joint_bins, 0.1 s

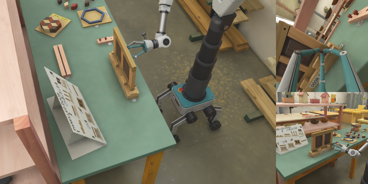R joints 20 36 -85 74 -79 -71 -41, 549 -164 74, 100 -1 0, 0 0 -100, 8, tips 0 -13 200, 7 6 200, -7 5 200. Torso joints 524. Base. Camera 1004 1026 1374, -26 -53 -80, -93 37 6

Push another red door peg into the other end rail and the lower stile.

128 128 128 128 128 128 128 0 128 121 132 133 132 130 123 131 130 128 128 128 128
